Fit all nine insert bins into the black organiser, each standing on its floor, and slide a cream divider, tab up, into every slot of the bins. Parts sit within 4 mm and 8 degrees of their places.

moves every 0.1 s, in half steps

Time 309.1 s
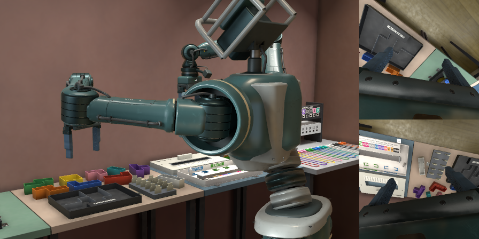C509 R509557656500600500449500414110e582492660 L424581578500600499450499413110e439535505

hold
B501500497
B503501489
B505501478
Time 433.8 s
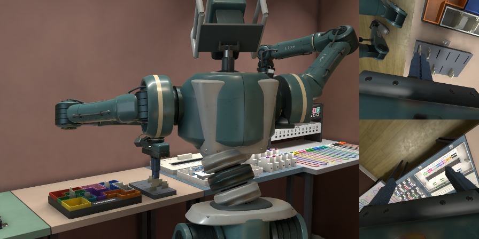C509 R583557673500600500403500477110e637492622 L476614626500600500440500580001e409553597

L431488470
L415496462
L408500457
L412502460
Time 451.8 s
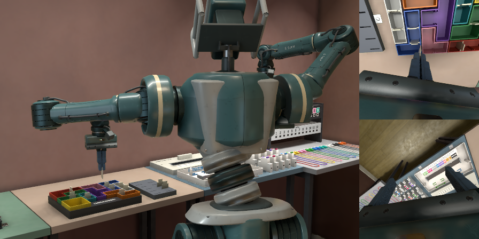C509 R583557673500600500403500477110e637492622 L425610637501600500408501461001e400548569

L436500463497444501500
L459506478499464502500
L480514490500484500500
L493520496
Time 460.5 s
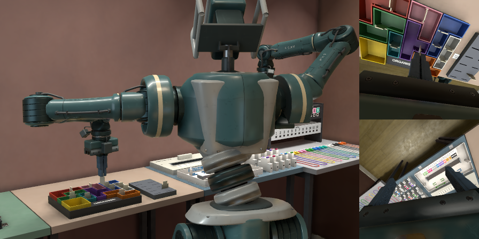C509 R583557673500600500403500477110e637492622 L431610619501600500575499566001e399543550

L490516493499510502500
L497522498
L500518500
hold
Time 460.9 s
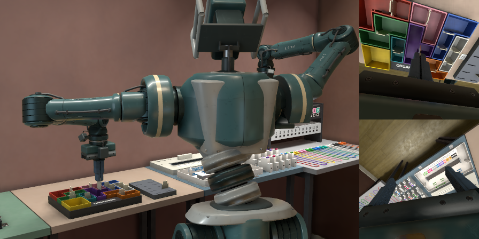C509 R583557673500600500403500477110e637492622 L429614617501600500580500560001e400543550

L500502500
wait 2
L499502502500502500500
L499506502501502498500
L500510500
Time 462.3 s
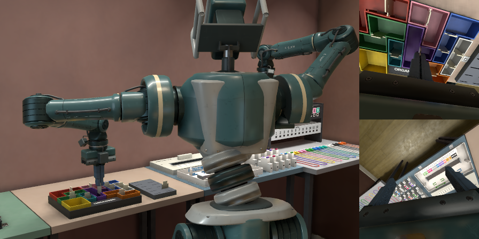C509 R583557673500600500403500477110e637492622 L429619617501600500580499560001e399544551

L500534500
L500530500
L500520500
L500510500
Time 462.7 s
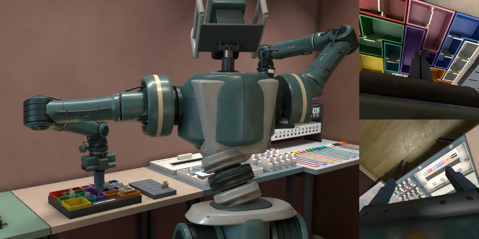C509 R583557673500600500403500477110e637492622 L429624617501600500580499560001e399545552

L500506500
L500504500
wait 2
L500502500500500500515
L500498500
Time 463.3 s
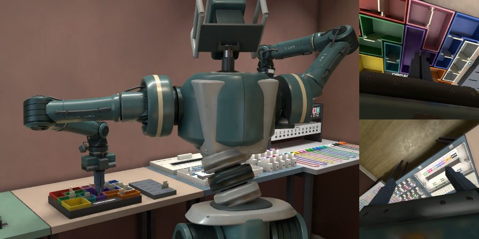C509 R583557673500600500403500477110e637492622 L429624617501600500580499560002e399545552

L500490500
L500478500
L504470500500498500500
L511468505500492500500
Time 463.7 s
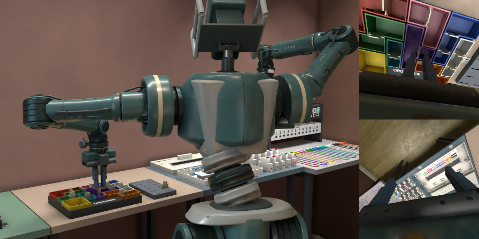C509 R583557673500600500403500477110e637492622 L430619618501600500580499561016e399544551

L532478516500474500500
L555492526498456499500
L575498534498440499500e495512573
L589500543500430500500
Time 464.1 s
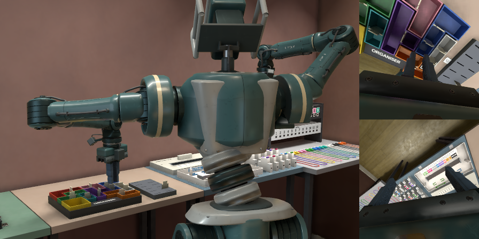C509 R583557673500600500403500477110e637492622 L443617623501600500553500585016e399546561

L595500545500424500500
L596502543500422500500
L593500544500422500500
L593500544500424500500
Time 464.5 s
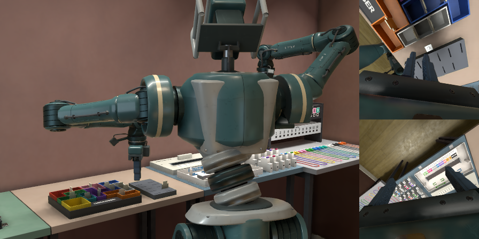C509 R583557673500600500403500477110e637492622 L463617633500600500498500600016e403552584

L596500543500422500500
L593500541501426498500
L579500537501436498500e548516576
L563500529500448500500
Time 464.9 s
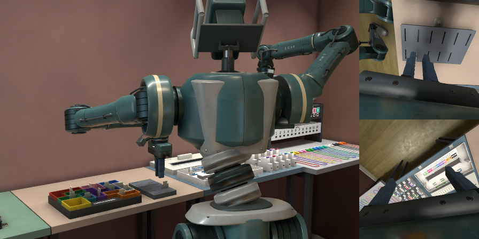C509 R583557673500600500403500477110e637492622 L482617641500600500450500586016e414558604

L537502517500468500500
L516506508501484498500
L503506502
hold
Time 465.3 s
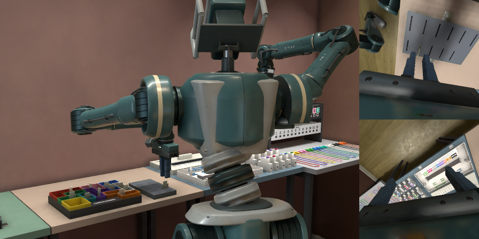C509 R583557673500600500403500477110e637492622 L486618642500600500440500580016e418559609

hold
hold
L500514500
L500528500499502502500
L500530500
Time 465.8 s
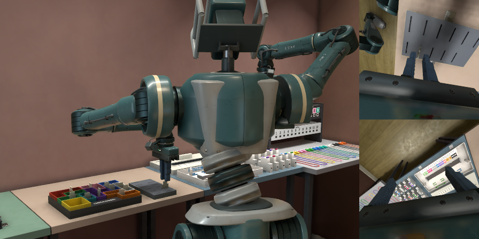C509 R583557673500600500403500477110e637492622 L486621642500600500441500581016e419561609

L500526500
L500516500
L500506500500500500484
hold
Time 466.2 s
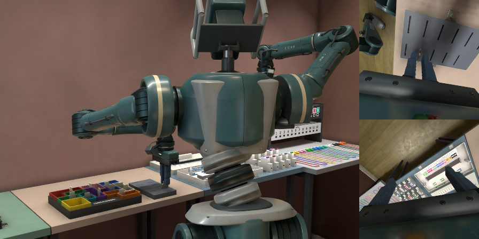C509 R583557673500600500403500477110e637492622 L486625642500600500441500581009e419562608

hold
hold
L500498500
L500490500
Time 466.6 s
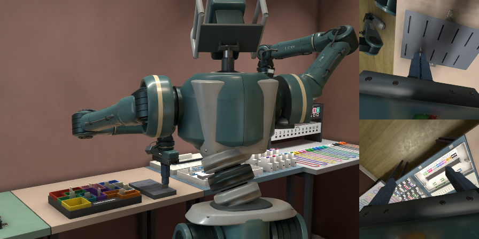C509 R583557673500600500403500477110e637492622 L486624642500600500441500581001e419562608

L500480500
L500458500
L496438500500502500500
L480440494500510500500
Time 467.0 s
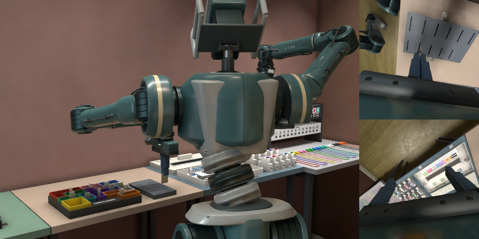C509 R583557673500600500403500477110e637492622 L485614642500600500443500582001e418558609

L458458487500520500500
L433480478500532500500
L413492472500542500500
L404500471500548500500
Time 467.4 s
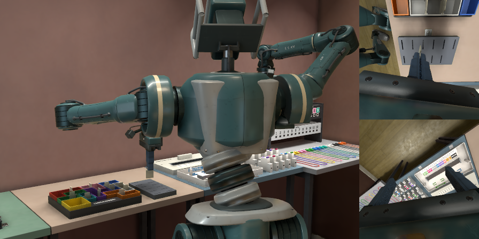C509 R583557673500600500403500477110e637492622 L469610637500600500466500594001e409553597

L401502469500552500500
L399502468499552502500e465470403
L399500468499550502500
L401500469499550502500
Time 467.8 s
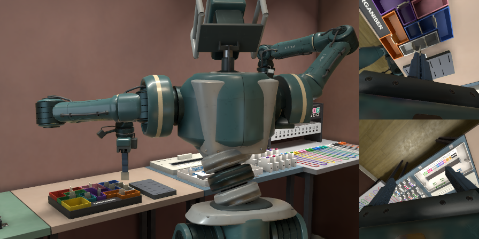C509 R583557673500600500403500477110e637492622 L447610631500600500503500600001e400548575

L399500468500552500500
L399500468500552500500
L402500468499550502500
L399500468499552502500
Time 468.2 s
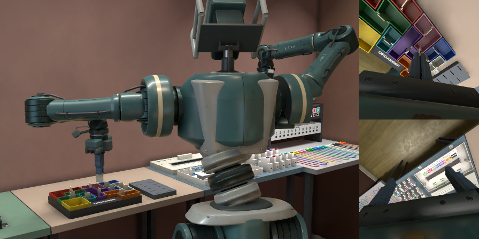C509 R583557673500600500403500477110e637492622 L425610625500600500540500592001e399544557

L399500468500552500500
L401500469500550500500
L403498470500550500500
L413498472502546501500
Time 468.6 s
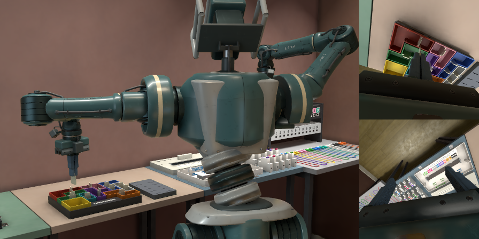C509 R583557673500600500403500477110e637492622 L404610618501600500571499571001e400541545

L431502477501536503500
L457508486499524502500
L480514494
L494520498500504500500
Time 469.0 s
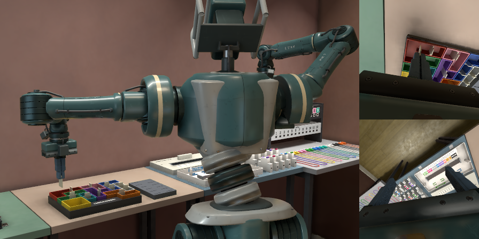C509 R583557673500600500403500477110e637492622 L395612616501600500580500560001e401541543

L500520500
L502514501
hold
L500500500
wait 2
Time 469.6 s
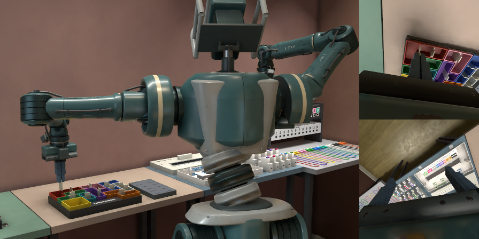C509 R583557673500600500403500477110e637492622 L396615616501600500581500559001e401541543

L500502500
L498504499
L498508499
L500510500
